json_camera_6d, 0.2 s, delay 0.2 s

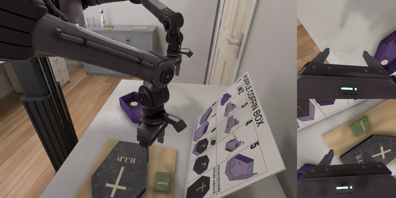R 17 163 575, 2 84 54, -54 46 -70, 84. L 128 -120 957, 1 84 54, -60 44 -67, 110. Base. Camera 1320, -2 -84 -54
{"right": {"position": [0.017, 0.163, 0.575], "rotation": [0.841, 0.280, -0.462, -0.540, 0.461, -0.704], "gripper": 0.084}, "left": {"position": [0.128, -0.120, 0.957], "rotation": [0.803, 0.313, -0.507, -0.596, 0.437, -0.673], "gripper": 0.110}, "base": [0.000, 0.000, 0.000]}

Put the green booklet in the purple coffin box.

{"right": {"position": [0.042, 0.212, 0.516], "rotation": [0.980, 0.094, -0.176, -0.198, 0.530, -0.825], "gripper": 0.084}, "left": {"position": [0.129, -0.120, 0.957], "rotation": [0.803, 0.313, -0.507, -0.596, 0.437, -0.674], "gripper": 0.110}, "base": [0.000, 0.000, 0.000]}
